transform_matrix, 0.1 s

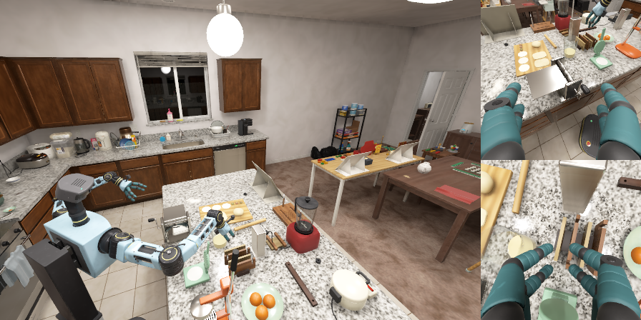R 490 -575 217, 38 -16 -91, -52 -85 -7, 22, tips 19 -18 130, 19 20 130, -19 20 130, -19 -20 130. L 471 129 358, 28 -77 -58, -94 -34 0, 112, tips 19 66 131, 19 -66 131, -19 -66 131, -19 66 131. Base. Camera -324 -1043 1127, 83 39 -40, 42 -91 -2
right matrix: 0.767 -0.515 0.382 0.490 -0.496 -0.854 -0.156 -0.575 0.406 -0.069 -0.911 0.217; gripper: 0.022; thumb: 0.019 -0.018 0.130; index: 0.019 0.020 0.130; middle: -0.019 0.020 0.130; ring: -0.019 -0.020 0.130
left matrix: 0.196 -0.941 0.277 0.471 -0.542 -0.339 -0.769 0.129 0.817 0.001 -0.576 0.358; gripper: 0.112; thumb: 0.019 0.066 0.131; index: 0.019 -0.066 0.131; middle: -0.019 -0.066 0.131; ring: -0.019 0.066 0.131
base: 0.000 0.000 0.000

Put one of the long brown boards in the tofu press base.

right matrix: 0.742 -0.606 0.287 0.469 -0.580 -0.795 -0.177 -0.620 0.335 -0.035 -0.942 0.177; gripper: 0.024; thumb: 0.019 -0.020 0.131; index: 0.019 0.021 0.131; middle: -0.019 0.021 0.131; ring: -0.019 -0.021 0.131
left matrix: 0.197 -0.941 0.276 0.471 -0.543 -0.339 -0.768 0.129 0.817 0.001 -0.577 0.357
